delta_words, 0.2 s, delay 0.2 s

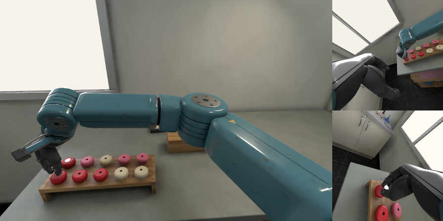R -302 323 325, 0 100 0, -86 0 50, 6, tips 15 36 124, 24 57 125, 6 57 125. L -258 90 88, 0 100 0, 55 0 -83, 66, tips 15 -7 124, 21 -87 126, 4 -87 125. Base. Head -34 24. Camera 417, 0 41 91, 100 0 0

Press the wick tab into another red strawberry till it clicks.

R down 9 tipaway 0 open 1t500501500i500500500m500501500 L right 0t499500500i500500500m500500500 B500500500
